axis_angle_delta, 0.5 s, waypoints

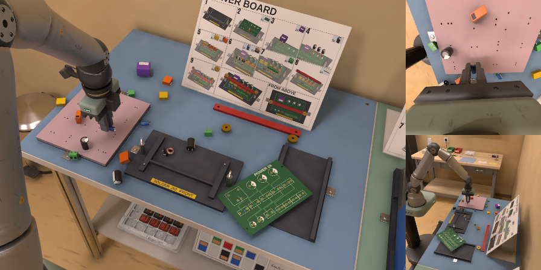R 489 151 44, 1 0 -100, 100 7 1, 11. Base. Camera -12 -298 760, 61 22 -76, 40 -92 6

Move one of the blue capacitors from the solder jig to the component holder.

position: 3.1 2.1 -1.8; rotation: 0.23 -0.13 -0.96 3.1; gripper: 0.0
base: 0.0 0.0 0.0
